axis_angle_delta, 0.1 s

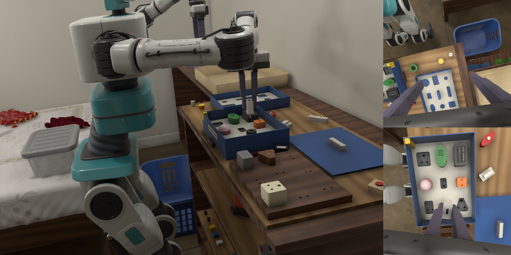R 438 -91 150, 0 0 -100, 99 -14 0, 21. L 369 392 290, 0 0 -100, 0 100 0, 128. Base. Camera 132 -1187 510, 10 93 -35, 99 -14 -10

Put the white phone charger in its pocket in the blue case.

right position: -1.1 4.7 -2.5; rotation: 0.01 0.00 1.00 9.8; gripper: 0.0
left position: 0.0 0.0 0.0; rotation: -0.98 -0.16 -0.07 0.1
base: 0.0 0.0 0.0
